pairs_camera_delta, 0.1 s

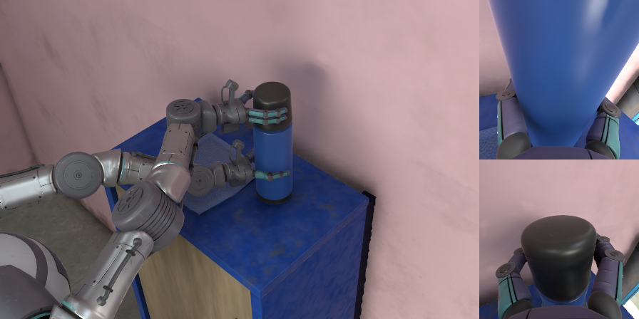R 61 -105 1131, 93 -22 29, 37 60 -71, 66, tips 0 -38 97, 8 39 98, -8 39 98. L 74 4 1232, 93 -20 30, 36 60 -71, 66, tips 0 39 97, 8 -38 98, -8 -39 97. Camera 2088, -6 -75 -66

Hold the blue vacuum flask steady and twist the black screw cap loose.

R: position x=+1 y=+0 z=+0 rotation rx=-0.2 ry=-0.1 rz=-0.2 grip=-15 thumb thumb_x=+0 thumb_y=+44 thumb_z=-12 index index_x=+0 index_y=-38 index_z=-7 middle middle_x=+0 middle_y=-38 middle_z=-7 | L: position x=+0 y=+0 z=+0 rotation rx=-0.2 ry=+0.2 rz=+0.2 grip=-15 thumb thumb_x=+0 thumb_y=-43 thumb_z=-11 index index_x=+0 index_y=+34 index_z=-4 middle middle_x=+0 middle_y=+42 middle_z=-10
